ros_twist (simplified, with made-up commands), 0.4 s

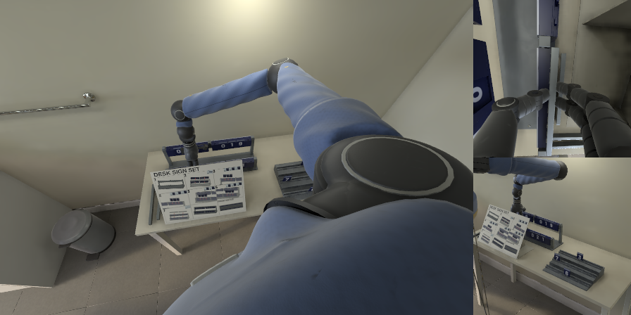R 710 -268 110, -5 4 -100, -85 53 6, 6, tips 0 -14 175, 15 14 178, -15 14 178. Base. Head -41 52. Camera 114 -57 954, 46 -40 -79, -65 -76 0

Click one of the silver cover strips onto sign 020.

twist: {linear: {x: 0.000, y: 0.000, z: 0.000}, angular: {x: 0.00, y: 0.00, z: 0.00}}
gripper: {position: 0.006}
thumb: {thumb_x: 0.000, thumb_y: -0.080, thumb_z: 0.043}
index: {index_x: 0.000, index_y: 0.072, index_z: 0.033}
middle: {middle_x: 0.000, middle_y: 0.068, middle_z: 0.033}
cmd_vel: {linear: {x: 0.000, y: 0.000}, angular: {z: 0.000}}
head: {pan: 0.00, tilt: 0.00}
